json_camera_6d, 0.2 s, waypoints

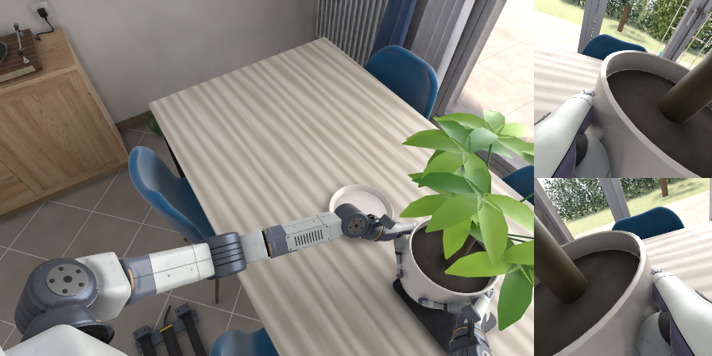R 440 259 841, -22 -30 93, 96 -25 14, 96, tips 7 -35 107, 16 130 107, 2 125 113, -13 120 113, -28 116 93. L 399 206 885, 57 82 3, -76 54 -38, 96, tips 9 33 109, 16 -132 105, 2 -127 112, -13 -121 113, -28 -118 91. Base. Camera 979, -5 -60 -80
{"right": {"position": [0.440, 0.259, 0.841], "rotation": [-0.194, -0.921, -0.338, 0.956, -0.254, 0.144], "gripper": 0.096, "thumb": [0.007, -0.035, 0.107], "index": [0.016, 0.130, 0.107], "middle": [0.002, 0.125, 0.113], "ring": [-0.013, 0.120, 0.113], "little": [-0.028, 0.116, 0.093]}, "left": {"position": [0.399, 0.206, 0.885], "rotation": [0.328, -0.187, -0.926, -0.756, 0.536, -0.376], "gripper": 0.096, "thumb": [0.009, 0.033, 0.109], "index": [0.016, -0.132, 0.105], "middle": [0.002, -0.127, 0.112], "ring": [-0.013, -0.121, 0.113], "little": [-0.028, -0.118, 0.091]}, "base": [0.000, 0.000, 0.000]}

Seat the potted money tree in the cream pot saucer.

{"right": {"position": [0.422, 0.242, 0.845], "rotation": [-0.229, -0.918, -0.323, 0.946, -0.288, 0.151], "gripper": 0.096, "thumb": [0.015, -0.030, 0.111], "index": [0.021, 0.123, 0.112], "middle": [0.004, 0.124, 0.113], "ring": [-0.013, 0.121, 0.113], "little": [-0.028, 0.116, 0.093]}, "left": {"position": [0.404, 0.218, 0.865], "rotation": [0.315, -0.141, -0.938, -0.779, 0.526, -0.341], "gripper": 0.096, "thumb": [0.015, 0.030, 0.111], "index": [0.021, -0.125, 0.111], "middle": [0.004, -0.124, 0.113], "ring": [-0.013, -0.121, 0.112], "little": [-0.028, -0.117, 0.092]}, "base": [0.000, 0.000, 0.000]}
